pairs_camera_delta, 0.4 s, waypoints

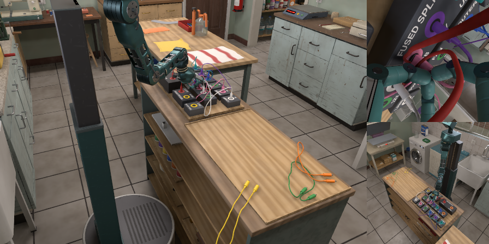R 93 -223 1719, 66 32 68, 56 -82 -15, 2, tips 0 -5 134, 12 7 136, -8 5 135. Base. Camera 1717, 1 -84 -54

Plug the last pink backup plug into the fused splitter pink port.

position x=+0 y=+16 z=+10 rotation rx=-0.4 ry=-0.2 rz=+0.3 grip=-2 thumb thumb_x=+0 thumb_y=+8 thumb_z=-6 index index_x=-16 index_y=-9 index_z=-13 middle middle_x=+17 middle_y=-10 middle_z=-12 | base forward=+0 left=+0 turn_left=+0.0
